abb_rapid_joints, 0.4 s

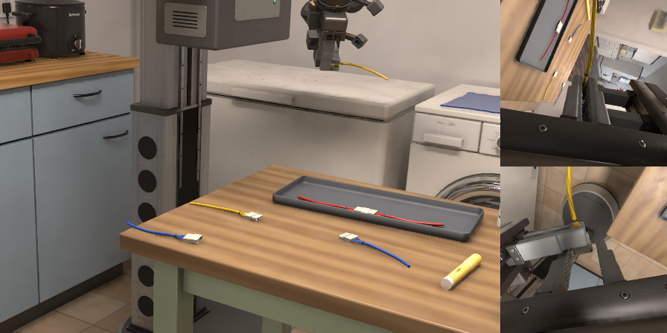R joints 113 40 -102 125 -64 29 146, 395 -173 239, -22 30 -93, 53 -76 -37, 33. L joints 106 -4 -121 129 -8 -66 -142, 410 -154 233, 53 -76 -38, 22 -31 93, 6. Torso joints 777. Camera 1032 -1566 442, -48 83 -28, 86 51 4
T_ROB_R: MoveAbsJ [112.7,40.3,-102.2,125.2,-63.9,29.5,146.2], vmax, fine, tool0;
T_ROB_R: g_MoveTo 32.6;
T_ROB_L: MoveAbsJ [105.8,-3.8,-121.2,128.9,-7.9,-66.2,-141.7], vmax, fine, tool0;
T_ROB_L: g_MoveTo 6.1;
Set_torso [777.0];

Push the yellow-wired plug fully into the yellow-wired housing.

T_ROB_R: MoveAbsJ [113.4,43.3,-101.8,129.0,-64.4,29.3,147.4], vmax, fine, tool0;
T_ROB_R: g_MoveTo 30.6;
T_ROB_L: MoveAbsJ [106.0,-4.0,-121.2,128.9,-8.2,-66.3,-141.4], vmax, fine, tool0;
T_ROB_L: g_MoveTo 0.1;
